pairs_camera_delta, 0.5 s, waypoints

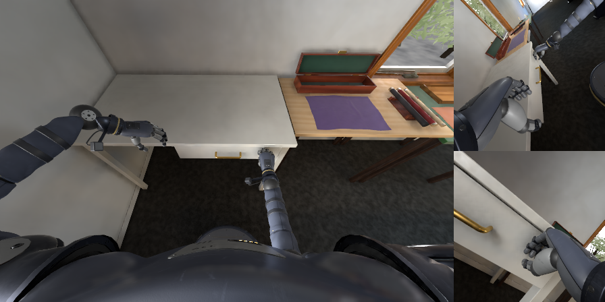R 187 29 854, 1 -15 99, 0 -99 -15, 10, tips 15 34 124, 21 59 126, 4 58 125, -12 60 121, -27 62 109. L -295 -20 616, 8 52 85, -94 32 -11, 60, tips 15 -9 125, 21 -84 125, 4 -84 125, -13 -85 122, -28 -87 109. Base. Head 0 57. Camera 1438, 0 -55 -84

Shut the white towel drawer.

R: position x=-1 y=+52 z=-76 rotation rx=-2.9 ry=+0.1 rz=+0.0 grip=+31 thumb thumb_x=+0 thumb_y=-15 thumb_z=+0 index index_x=+0 index_y=+15 index_z=+0 middle middle_x=+0 middle_y=+17 middle_z=+0 ring ring_x=+0 ring_y=+15 ring_z=+0 little little_x=+0 little_y=+15 little_z=+0 | L: position x=+0 y=+0 z=+0 thumb thumb_x=+0 thumb_y=+0 thumb_z=+0 index index_x=+0 index_y=-1 index_z=+0 middle middle_x=+0 middle_y=+0 middle_z=+0 ring ring_x=+0 ring_y=+0 ring_z=+0 little little_x=+0 little_y=+0 little_z=+0
